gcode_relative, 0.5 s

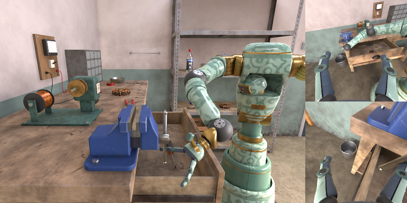R 600 -279 867, 60 -63 -49, -63 -75 20, 83, tips 0 -50 96, 0 71 82. L 330 124 1152, 21 -96 -21, -97 -18 -17, 83, tips 0 50 96, 0 -49 97. Camera 992 -190 1162, -90 -33 -27, -35 94 0

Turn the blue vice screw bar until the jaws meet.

T1 G91 G1 X11.1 Y3.2 Z96.2 A0.0 B0.0 C0.1 S76.7
T1 M100 (index) 0.0 -11.4 4.2
T2 G91 G1 X1.4 Y2.0 Z-0.5 A0.0 B0.1 C0.1 S83.2
